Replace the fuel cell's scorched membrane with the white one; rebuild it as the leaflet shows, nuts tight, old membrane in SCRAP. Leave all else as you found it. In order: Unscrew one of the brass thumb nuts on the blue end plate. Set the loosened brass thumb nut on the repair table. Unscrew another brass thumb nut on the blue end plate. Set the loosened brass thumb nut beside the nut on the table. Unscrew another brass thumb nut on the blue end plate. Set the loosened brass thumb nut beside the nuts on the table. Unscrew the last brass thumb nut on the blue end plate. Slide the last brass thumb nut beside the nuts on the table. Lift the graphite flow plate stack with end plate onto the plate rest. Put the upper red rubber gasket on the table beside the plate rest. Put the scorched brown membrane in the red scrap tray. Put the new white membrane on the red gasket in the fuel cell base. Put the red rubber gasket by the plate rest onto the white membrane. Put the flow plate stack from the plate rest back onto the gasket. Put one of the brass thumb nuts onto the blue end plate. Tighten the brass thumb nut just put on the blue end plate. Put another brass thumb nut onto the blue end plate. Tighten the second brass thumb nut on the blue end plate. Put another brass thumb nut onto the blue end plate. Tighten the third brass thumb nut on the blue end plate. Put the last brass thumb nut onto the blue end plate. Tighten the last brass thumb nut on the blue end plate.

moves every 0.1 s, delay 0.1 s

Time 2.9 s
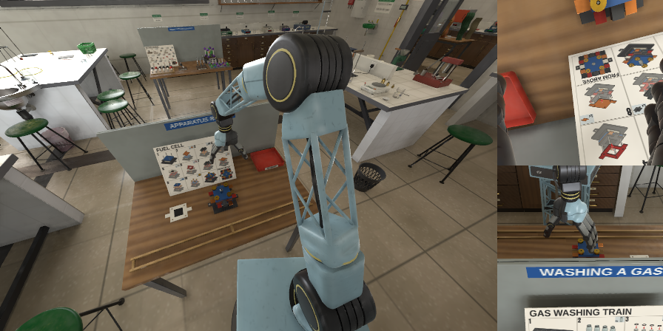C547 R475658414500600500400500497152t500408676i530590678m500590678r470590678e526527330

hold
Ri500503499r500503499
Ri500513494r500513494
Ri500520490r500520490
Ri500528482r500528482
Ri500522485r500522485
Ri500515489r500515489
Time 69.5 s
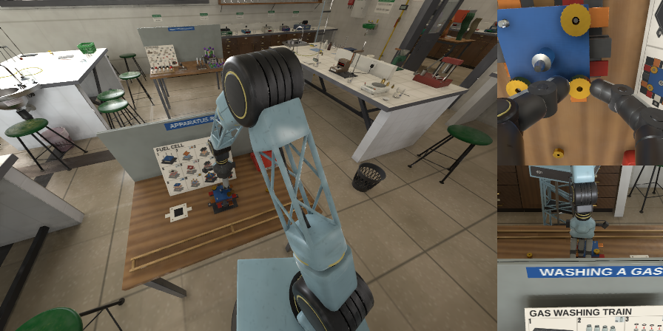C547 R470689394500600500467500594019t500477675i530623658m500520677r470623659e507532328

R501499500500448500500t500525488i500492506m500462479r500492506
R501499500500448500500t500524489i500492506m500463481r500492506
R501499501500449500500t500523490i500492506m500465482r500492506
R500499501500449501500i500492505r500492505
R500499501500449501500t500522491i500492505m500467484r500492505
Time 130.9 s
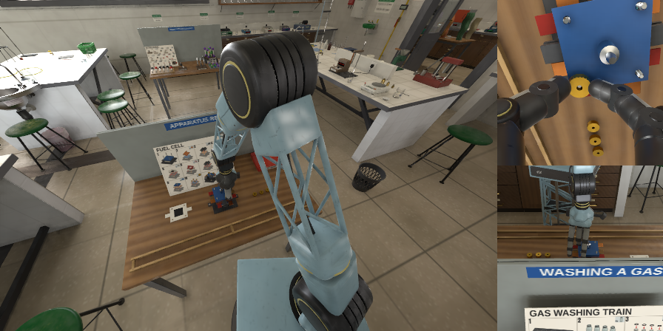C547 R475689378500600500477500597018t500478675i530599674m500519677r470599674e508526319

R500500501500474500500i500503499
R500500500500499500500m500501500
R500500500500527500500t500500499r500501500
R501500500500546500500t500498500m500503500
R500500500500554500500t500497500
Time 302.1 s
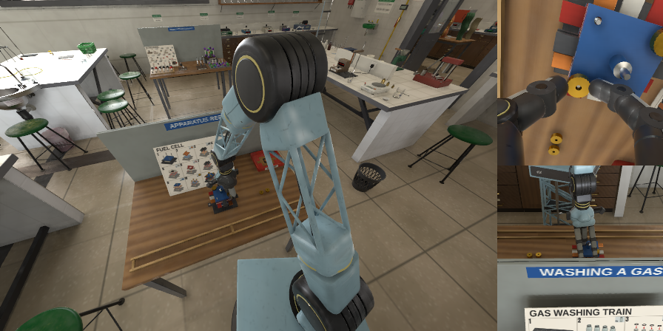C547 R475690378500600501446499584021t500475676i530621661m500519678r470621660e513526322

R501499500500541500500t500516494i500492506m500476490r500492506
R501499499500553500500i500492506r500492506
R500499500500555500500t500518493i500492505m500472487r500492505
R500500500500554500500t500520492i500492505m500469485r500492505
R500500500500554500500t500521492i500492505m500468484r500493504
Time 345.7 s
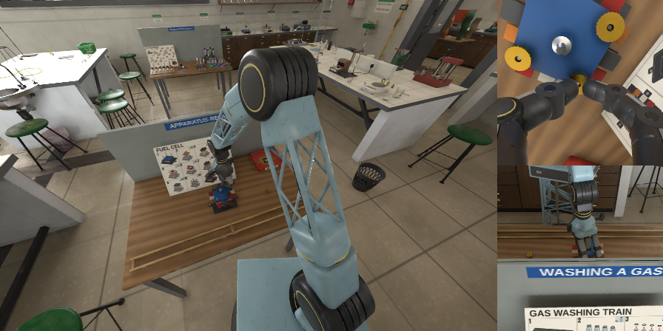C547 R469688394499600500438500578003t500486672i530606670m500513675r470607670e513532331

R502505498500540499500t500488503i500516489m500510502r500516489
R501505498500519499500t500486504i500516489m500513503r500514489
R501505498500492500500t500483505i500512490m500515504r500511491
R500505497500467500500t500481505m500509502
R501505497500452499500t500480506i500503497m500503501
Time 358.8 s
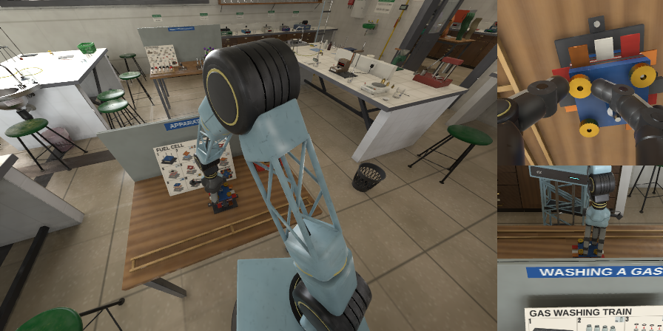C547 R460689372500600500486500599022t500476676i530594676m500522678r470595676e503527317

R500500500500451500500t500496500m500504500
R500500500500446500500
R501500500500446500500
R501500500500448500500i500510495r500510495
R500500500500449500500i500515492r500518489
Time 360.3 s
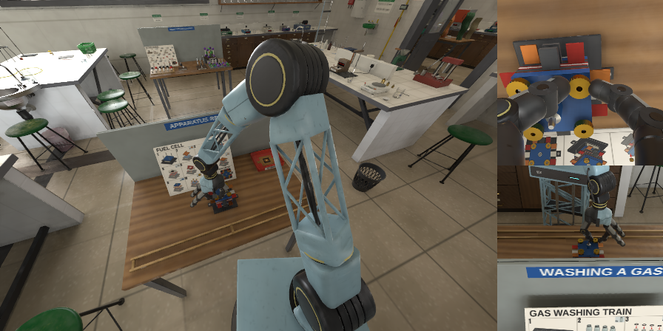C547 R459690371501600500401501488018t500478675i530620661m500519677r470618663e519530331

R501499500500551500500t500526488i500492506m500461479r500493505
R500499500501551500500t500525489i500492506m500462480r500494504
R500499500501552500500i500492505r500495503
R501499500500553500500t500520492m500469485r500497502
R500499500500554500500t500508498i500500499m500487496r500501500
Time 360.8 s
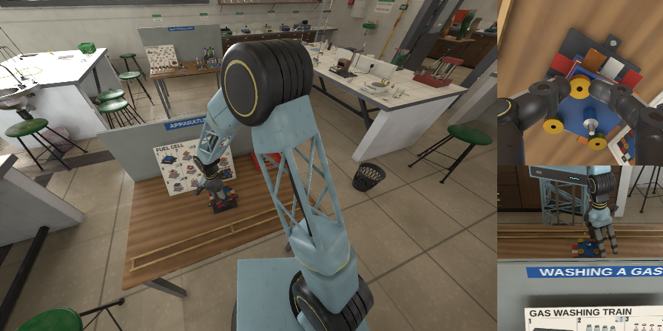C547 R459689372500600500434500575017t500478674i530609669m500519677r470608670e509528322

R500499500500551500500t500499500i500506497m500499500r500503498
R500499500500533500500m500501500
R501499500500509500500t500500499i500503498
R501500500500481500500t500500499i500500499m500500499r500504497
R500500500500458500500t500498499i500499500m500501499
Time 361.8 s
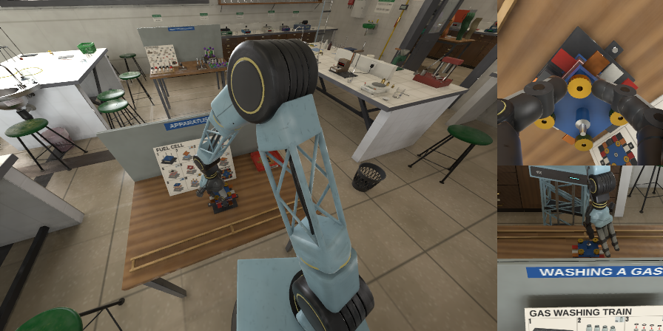C547 R459689371500600500410500543025t500474674i530603674m500523677r470607671e511528324

R500500500500449500500t500497502i500522484r500517486
R500500500500449500500t500501501m500498501
R500500500500449500500t500503501m500497501
R500500500500463500500t500504500m500496500
R500500500500484500500t500505500m500496500
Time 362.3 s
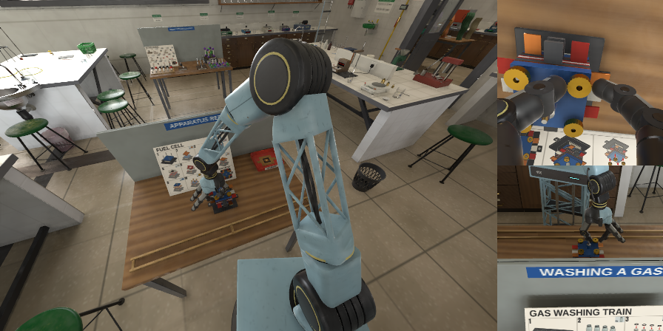C547 R459689371500600500412500452025t500474676i530624658m500523678r470619662e521530332

R500500499500511500500t500507498i500499501m500488496r500505495
R500500500500535500500t500519492i500493505m500470486r500502498
R500500500500548500500t500529486i500493506m500456475r500498502
R500499500500552500500t500526488i500492506m500461479r500495504
R501499500500552500500t500524489i500492506m500463481r500494504
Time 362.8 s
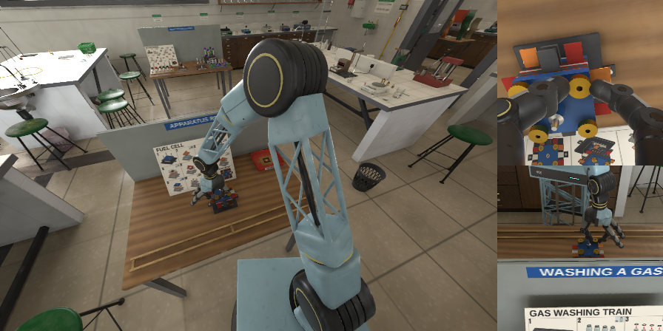C547 R459689372500600500400500495019t500477675i530619662m500520677r470616664e518529330

R500499500500551500500t500523490i500492506m500464482r500494504
R500499500500551500500i500492505m500465482r500494504
R500499500500553500500i500492505m500465483r500492505
R500499500500553500500t500514495i500497502m500478491r500496502
R500498500500553500500t500502499i500503498m500496499r500502499
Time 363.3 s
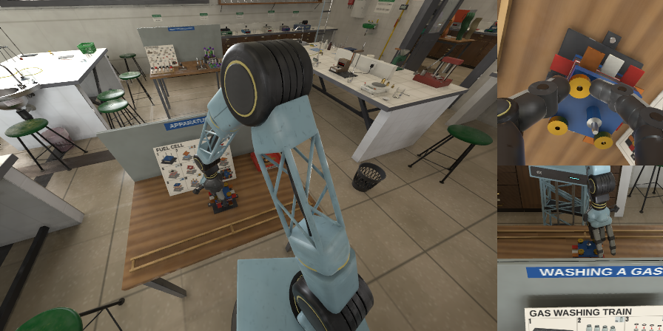C547 R459689372500600500433500574019t500477675i530608669m500520677r470608670e508528322

R500498500501545500500t500499500i500506497m500501500r500505497
R500499500501524500500
R500499500500498500500t500500499
R501500500500471500500t500499500m500500499r500501499
R501500500500453499500t500498500i500500499m500502500
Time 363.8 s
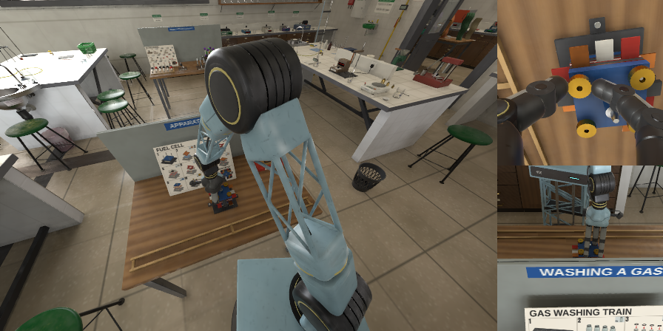C547 R459689372500600500478500598024t500475675i530613667m500522678r470610669e503527317

R500500500500446499500t500498500m500502500
R500500500500446500500m500502500r500501499
R501500500500447500500i500507495m500502500r500507495
R501500499500448500500i500509493m500502500r500510492
R500500499499449500500i500509493r500511491
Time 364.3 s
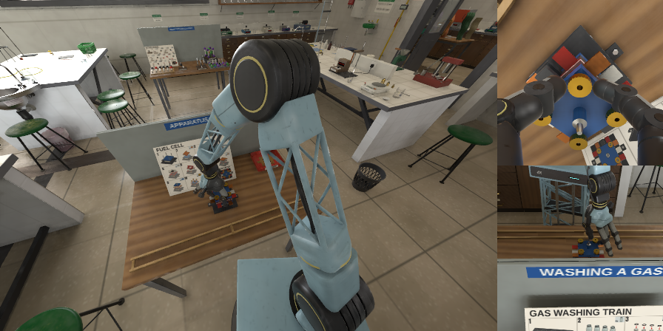C547 R459689372500600501406500535028t500473675i530616664m500524678r470614666e512528324

R500500500499450500500t500501501i500507494m500499501r500509492
R500500500500449500500t500504501m500496501r500506495e515504514
R500500500500452500500m500496500
R500500500500470500500t500505500m500495500
Rt500508497i500498502m500488495r500497503
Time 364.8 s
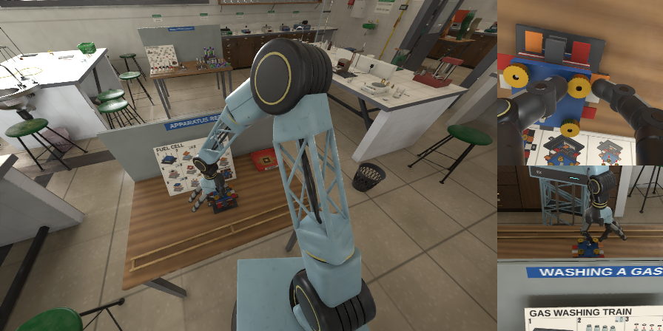C547 R459689372500600500414500448024t500475676i530624657m500522678r470625656e521530332

Rt500517493i500494505m500474489r500493506
Rt500519492i500493506m500471487r500493506
R500500500500504500500t500517493i500492506m500474489r500492506
R500499500500522500500t500517493i500492506r500492506
R500499500500541500500i500492506r500492506
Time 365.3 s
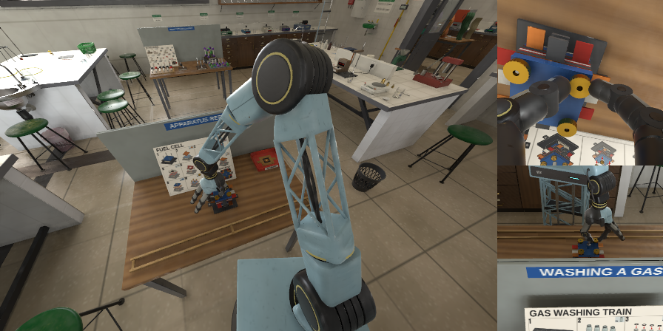C547 R459689372500600500413500450018t500478675i530616663m500519677r470617663e522530333

R500499500500550500500i500492505r500492505
R500499500500552500500i500492505r500492505
R500499500500552500500t500516494i500492505m500475490r500492505
R500499500500551500500i500492505m500476490r500492505
R500499500500551500500i500492505r500492505
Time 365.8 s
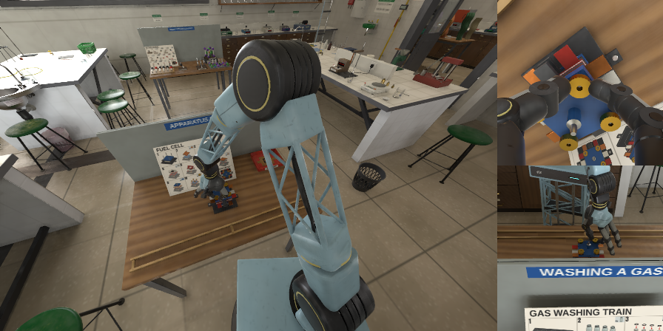C547 R459689372500600500408500540018t500478675i530605671m500519677r470605671e513528326

R500499500500551500500t500515495i500493503m500477491r500494503
R500499500500551500500t500507497i500499500m500489496r500499500
R500499500500551500500t500500499i500505497m500499500r500504497
R500499500501540500500t500499500i500506497m500501500
R500499500501519500500r500504498
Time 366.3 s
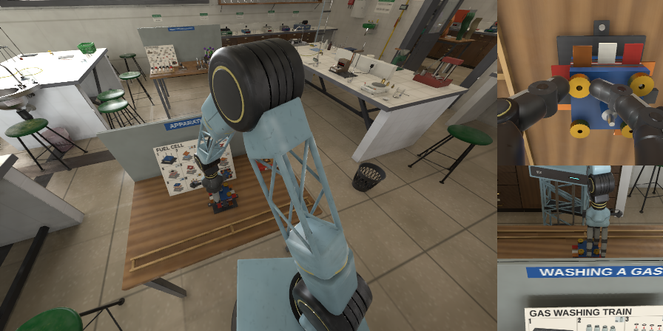C547 R459689372500600500479500598020t500476675i530601673m500520678r470601673e504528318

R500500500500492500500t500500499m500501500
R501500500500466499500t500499500m500501500
R501500500500450499500t500497500m500503500
R500500499500446500500t500497500
R501500500500446500500t500497500m500502499
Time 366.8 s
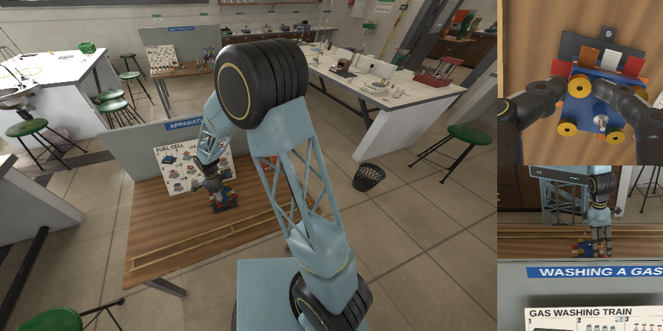C547 R459689372501600500439500579025t500474675i530603672m500523678r470604672e506528320

R501500500500447500500t500499500i500505497m500502500r500505497
R500500500499449500500i500513492r500513492
R500500500499449500500i500515490r500515489
R500500500500449500500t500502500i500517487m500498500r500516488
R500500499500449500500t500504500m500495500
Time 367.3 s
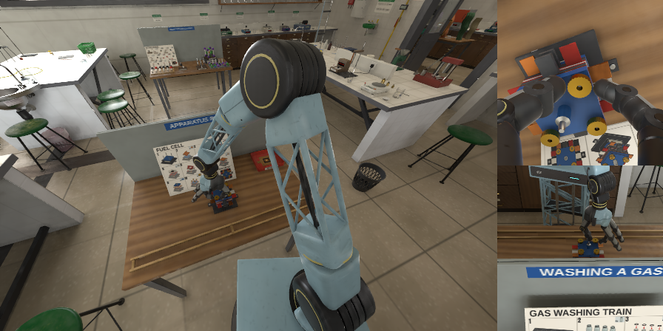C547 R459689372500600500400500494029t500472675i530616664m500525678r470617664e516529328

R500500499500456500500
R501500501500475500500t500504500m500496500
R500500500500499500500t500501500i500501500m500497499
R500500500500526500500t500514495i500496504m500477490r500498502
R500500500500544500500t500525489i500493506m500461479r500494505
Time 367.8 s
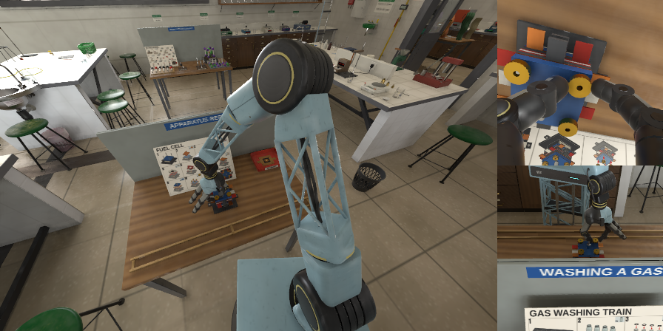C547 R459689371500600500412500453022t500475676i530625657m500521678r470624657e522530333

R500500500500551500500t500527487i500493506m500459477r500490508
R501499500500552500500t500526488i500492506m500461479r500491507
R501499500500552500500t500524490i500492506m500463481r500492506
R500499500500552500500t500523490i500492506m500464481r500492505
R500499500500552500500i500492505r500492505
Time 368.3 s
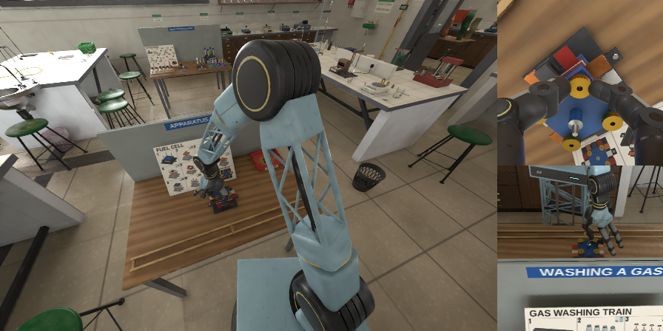C547 R459689372501600500406501535017t500478674i530615665m500519677r470614666e513528326

R500499500501553500500t500518493m500471487e480497481
R501499500501553500500t500507498i500501500m500488496r500502499
R500499500500551500500t500499500i500506497m500500501r500505497
R500499500500533500500m500501500
R500499500500509500500r500503498
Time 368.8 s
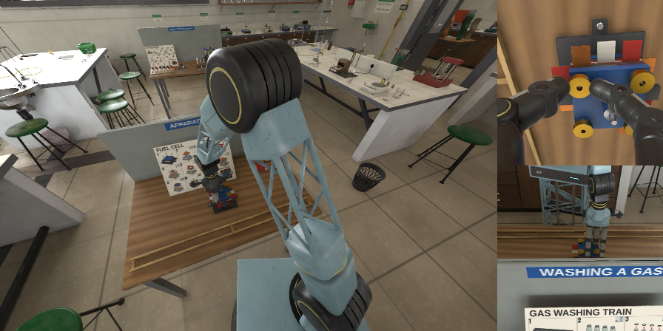C547 R459689372500600500484500599020t500476675i530612667m500520678r470611668e503528318

R501500500500481500500t500500499m500500499
R501500500500458500500t500498499m500501499
R501500500500447500500m500502499
R500500500500446500500t500498500
R500500500500447500500
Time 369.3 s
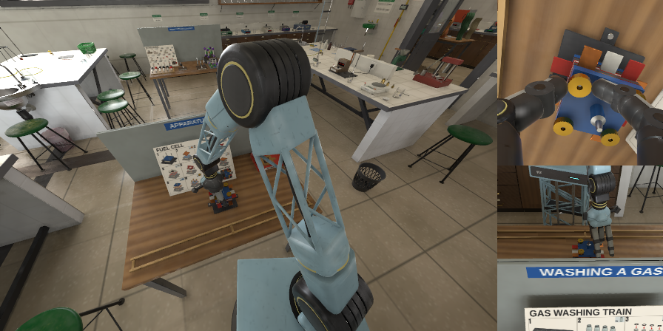C547 R459689372500600500441500581025t500475674i530613667m500523677r470612667e507528321

R500500499500448500500t500499501i500504497m500502501r500505497
R500500499500449500500t500499501i500507494m500502501r500508494
R500500500500449500500t500498501i500511491m500502501r500511491
R500500500500449500500t500502501m500498501
R501500500500449500500t500503501m500496501
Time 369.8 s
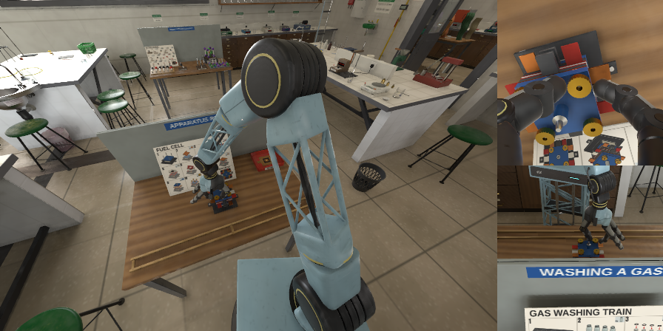C547 R459689371500600500401500487029t500473675i530619662m500525678r470621660e517529329

R501500500500463500500t500504500
R500500500500484500500t500501500m500499500r500501499
R499500500500511500500t500509497i500499500m500485494r500498502
R500500500500535500500t500519493i500496504m500471487r500493506
R500500500499548500500t500525489i500492506m500463481
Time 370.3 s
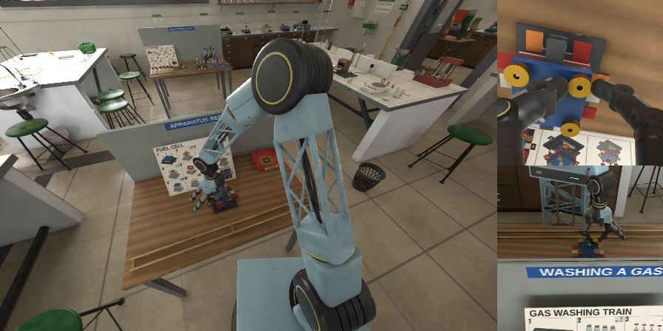C547 R459689372500600501409500459021t500476675i530622660m500521678r470624658e521530333

R500499500500551500500t500523490i500492506m500465483r500492506
R501499500500552500500t500522491i500492506m500468484r500492506
R500499500500552500500t500520492i500492505m500469485r500492506
R500499500500552500500t500519492i500492505m500470486r500492505
R500499500501552500500t500518493i500492505m500471487r500492505
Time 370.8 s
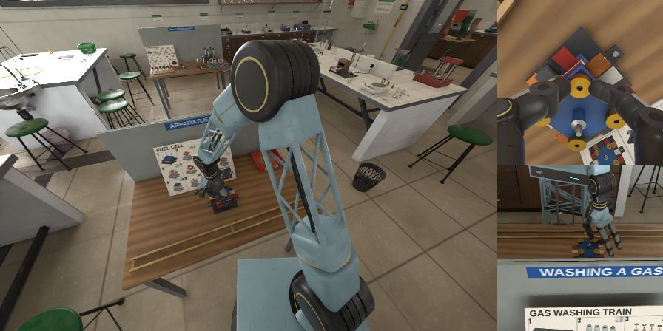C547 R459689372501600500414501551018t500478675i530610669m500519677r470612668e512528325

R501499500501553500500t500511496i500498502m500482493r500497502
R500499500500553500500t500502499i500503498m500497499r500504498e480499482
R500499500500545500500t500499500i500505497m500500499r500506497
R500499500500524500500m500500499
R501500500501498500500t500499500m500500499
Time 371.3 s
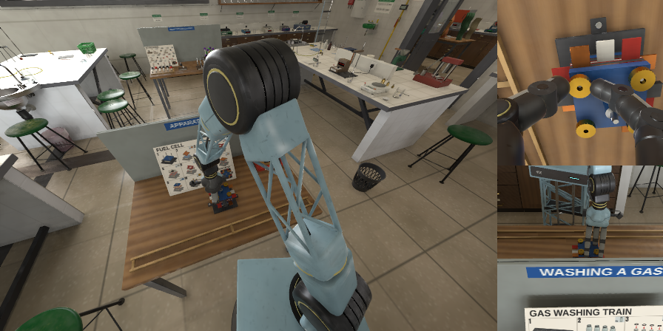C547 R459689372500600500486500599021t500477675i530609669m500521678r470612668e503528317

R501500500500471500500m500501500
R500500500500452500500t500497500m500503500
R500500500500446500500t500497500
R501500500500446500500t500497500
R500500500500447500500i500503498m500502500r500503497
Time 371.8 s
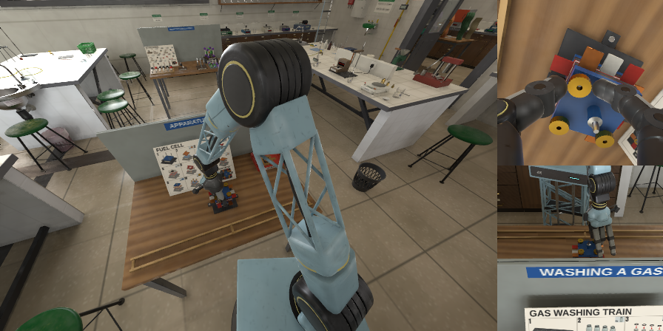C547 R459689372500600500427500569027t500474675i530611668m500524677r470610669e508528321

R500500500500448500500t500499500i500508494r500509493
R500500499500449500500i500510492
R501500499500449500500t500501501i500511490m500499501r500515488
R501500500500449500500t500504501i500508493m500497501
R500500501500453500500m500496500r500508493
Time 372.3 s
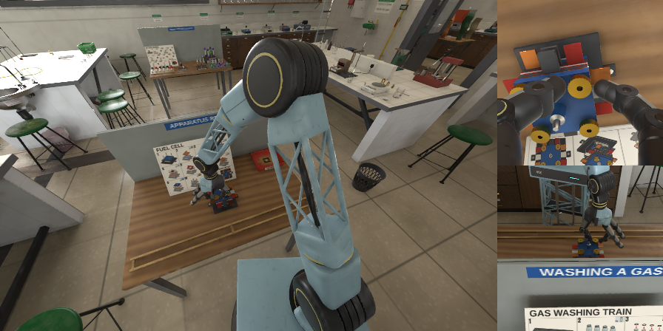C547 R459689371500600500402500479029t500473676i530621660m500525678r470619662e517529329

R500500500500471500500t500505500m500495500
R500500500500490500500t500508497i500498502m500487496r500499500
Rt500518493i500493506m500472488r500496504
Rt500526488i500493506m500463480r500493506
R500500500499504500500t500521491i500492506m500469485r500492506
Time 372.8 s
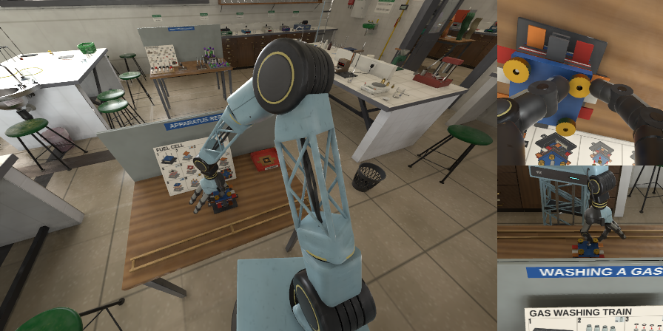C547 R459689371500600501416500446019t500477676i530621660m500520677r470622659e522530333

R500499500499522500500i500492506m500471487r500492506
R500499500500541500500t500519492i500492506m500472487r500492506
R500499500501550500500i500492505r500492505
R500499500500552500500i500492505r500492505
R500499500500552500500i500492505r500492505
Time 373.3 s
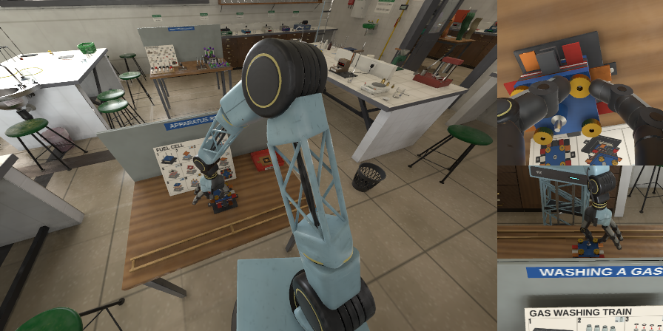C547 R459689372500600500400500502018t500478675i530609669m500519677r470609669e517529329

R500499500500551500500i500492505r500492505
R500499500500551500500t500519493i500492505r500492505
R500499500500551500500t500518493i500494503m500473488
R500499500500551500500t500509497i500499500m500487495r500499500
R500499500500552500500t500500499i500504497m500500501r500505497
